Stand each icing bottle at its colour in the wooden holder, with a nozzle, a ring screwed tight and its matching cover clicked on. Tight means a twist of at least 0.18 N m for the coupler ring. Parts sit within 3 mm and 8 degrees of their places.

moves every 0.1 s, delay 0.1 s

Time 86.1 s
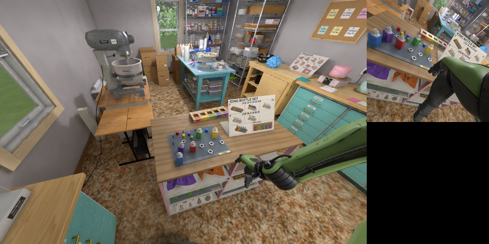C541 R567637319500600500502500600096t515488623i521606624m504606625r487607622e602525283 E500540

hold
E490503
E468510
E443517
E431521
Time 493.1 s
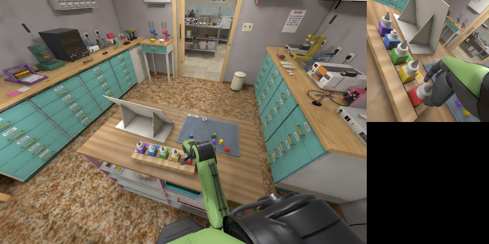C546 R506648332500600500468500595019t503524624i526569626m507545569r490542561e533638251 E483546

Rt505512500i497489498
Rt511514499i493487496
Rt512508500i493491497
hold
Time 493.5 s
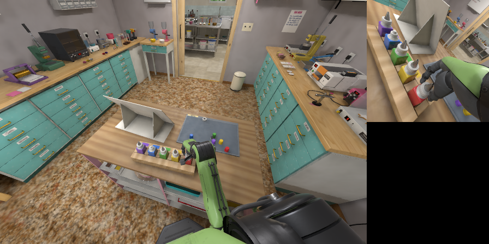C546 R506648332500600500468500595004t497534624i531560625m507545569r490542561e533638251 E483546

Rt512506499i493492497
Rt513507499i493492497
Rt514507498i492492497
R500500500500501500500t515508498i492492497
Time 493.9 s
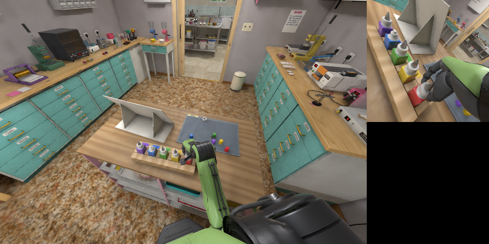C546 R506648332500600500468500595008t500531624i528562626m507545569r490542561e533638251 E483546

Rt516510497i492491496
Rt517511497i493491496
Ri495490497
Rt511511498
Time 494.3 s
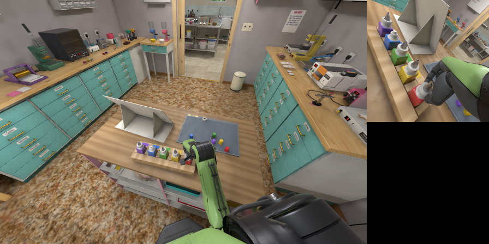C546 R505648332500600500468500595013t505527623i519565626m507545569r490542561e533638251 E483546

Rt508504499i499497499
Rt507496500i499505500
Rt508493501i499508501
Rt507495501i499507501
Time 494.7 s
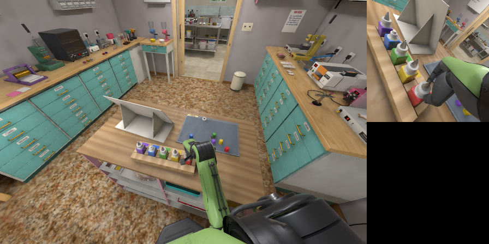C546 R505648332500600500468500595014t508526623i515565625m507545569r490542561e533638251 E483546

R500500500t502497500i500504500
Rt499499500
Ri501500500
R500500500500500500500t501500500i500500501
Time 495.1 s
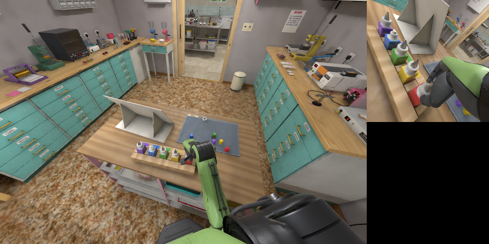C546 R506648332500600500469500595023t515521624i515572626m507545569r490542561e533638251 E483546

Rt501501500i500501500m500500502r500498503
Ri500500499m499500502r500498504
Rt500501500i500493499m499499505r500498504
Rt500504501
Ri500495500m500499503r500500501
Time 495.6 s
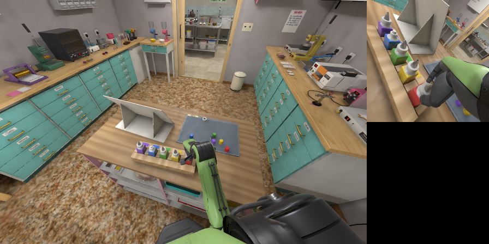C546 R506648332500600500469500595022t515521624i515571625m506544572r490540565e533638251 E483546

Rt500504500i500499500
Rt500503499i501495499
Rt500507498i501491498m500500498r500500498
Rt501510497i502487496m500500497r500500497
Rt500509498i501490497m500500497
Rt500505499i500494499m500500497r500500497
Rt500504499i500497499m500500497r500500497
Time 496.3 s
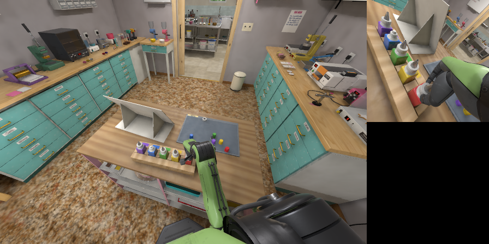C546 R506648332500600500469500595017t515523624i516566625m506543571r490540563e533638251 E483546

Rm500500497
Rm500500497r500501498
Rm500501498
hold
hold
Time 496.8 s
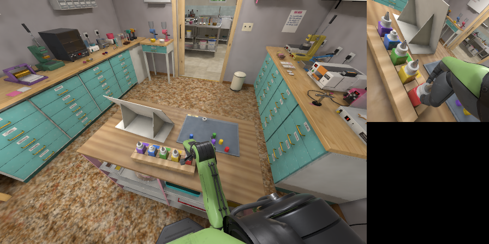C546 R506648332500600500469500595018t515523624i515567625m506544567r490541560e533638251 E483546

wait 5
Rt500508498i501492498m500500501r500500501
Rt500497500i500503500m500500502r500500502
Rt499495500i501505500m500500503r500500503
Rt494496500i506504500m500500503
Rt487500500i512500500m500500503r500500502
Rt484505500i516494500r500500502
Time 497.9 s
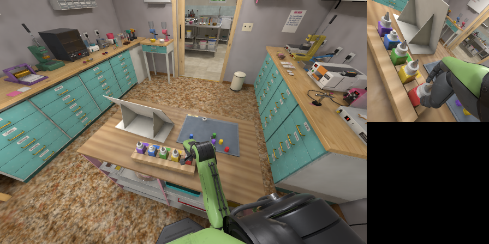C546 R506648332500600500469500595024t512519624i519571625m506544570r490541563e533638251 E483546

Rt487508500i512492500m500500502
Rt495510500i504491499r500500502
Rt504512500i496489498
Rt509513499i493487497m500500501
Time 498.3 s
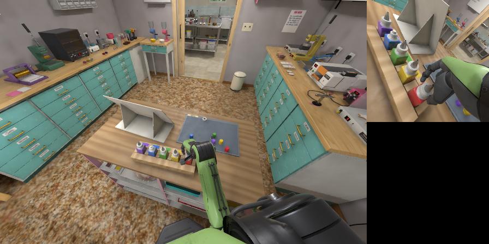C546 R506648332500600500469500595010t497528624i532562624m506544572r490541565e533638251 E483546

Rt511508500i494491498
hold
Rt511507499i495493497r500500501
Rt512507498i494493496m500501501
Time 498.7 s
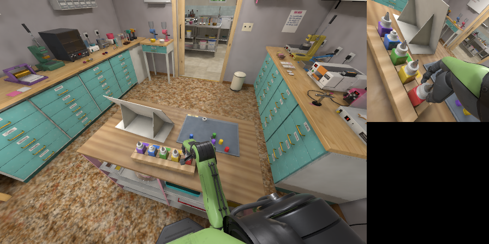C546 R506648332500600500469500595008t501529624i529560625m506544573r490541565e533638251 E483546

Rt513507498i493493496
Rt514508498i492493497
Rt516509498i493493497
Rt517510498i494492497
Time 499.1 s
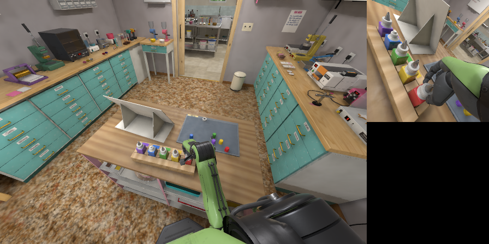C546 R505648332500600500468500595012t501527623i523562624m506545574r490541566e533638250 E483546

Ri495491497
Rt510497501i495503501
Rt509494501i497506500
Rt507492501i499507500
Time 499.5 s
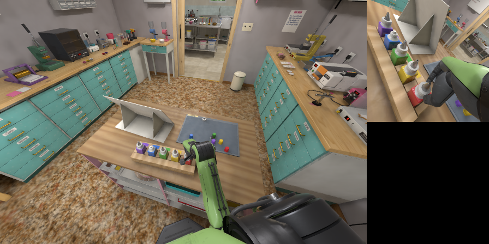C546 R505647332500600500468500595016t509525623i515565625m506545574r490541566e533638251 E483546

Rt500495500i504505500
Rt491499500i510501500
Rt485504500i515496500
Rt484508500i514493500
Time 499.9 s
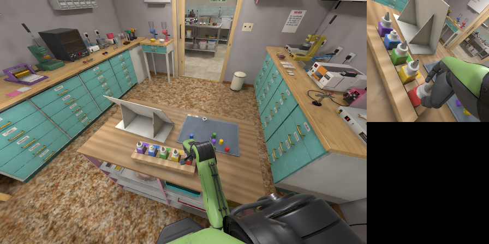C546 R506648332500600500469500595024t509519624i522571625m506545574r490541566e533638251 E483546

Rt492509500i508492500
Rt501511500i500490499
Rt508513499i494487497
Rt509513499i493487497
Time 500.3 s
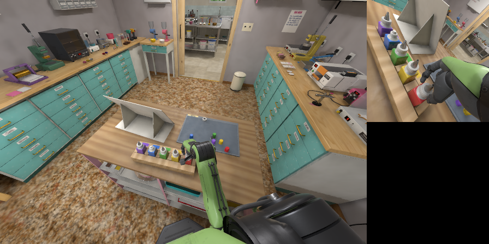C546 R506648332500600500469500595009t499529624i532560624m506545574r490541566e533638251 E483546

Rt510507499i494492497
Ri494492497
Rt511507499i493493497
Rt512507499i493493497
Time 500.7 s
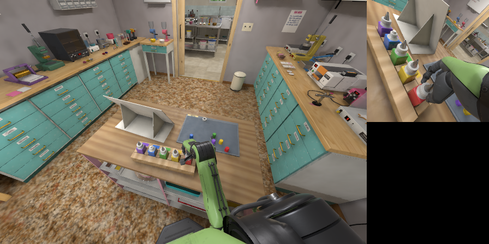C546 R506648332500600500469500595009t501529624i529560625m506545574r490541566e533638251 E483546

Rt514508498i493493496
Rt516508498i493493497
Ri493492497
Rt517510498
